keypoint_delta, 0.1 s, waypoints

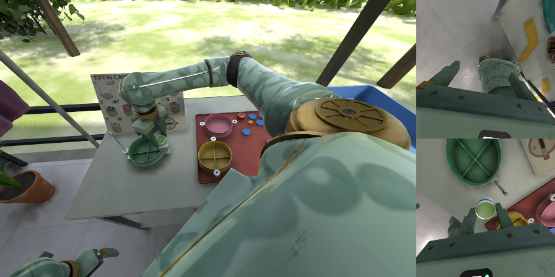R -183 415 327, 1 100 0, 38 0 93, 44. L -356 615 -58, 0 100 0, 65 0 76, 110. Base. Head -50 52. Camera 1384, 0 78 62, 100 0 0

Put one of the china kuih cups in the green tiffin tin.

R475505500502499505497499496 L500500500 B500500500
